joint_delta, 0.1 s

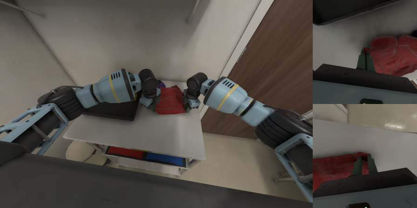R joints 93 19 -77 70 70 -88 -61, 585 -116 13, 0 0 -100, -94 -35 0, 16. L joints 94 23 -78 87 70 -88 -57, 541 87 43, 6 -6 -100, 88 -47 8, 2. Torso joints 432. Base. Head 8 50. Camera 176 11 518, 64 9 -76, 15 -99 0

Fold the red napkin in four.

R497499499497498504499499 L500499500499500500498498 B500500500
